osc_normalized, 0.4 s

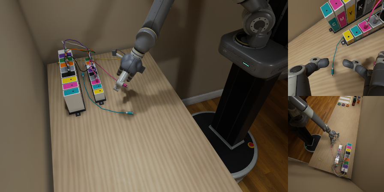R 660 -195 126, 57 -4 -82, -55 -75 -35, 37, tips 0 -31 158, 30 124 158, 0 29 160, -30 122 159. Base. Camera 929 532 813, -35 -62 -70, -87 50 0

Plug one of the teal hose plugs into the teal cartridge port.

[-0.033, 0.170, -0.127, 0.097, 0.369, 0.120, 0.52, 0.000, 0.000, 0.000, 0.000, 0.000, 0.000, 0.000, 0.000, 0.000, 0.000, 0.000, 0.000, 0.000, 0.000, 0.000]
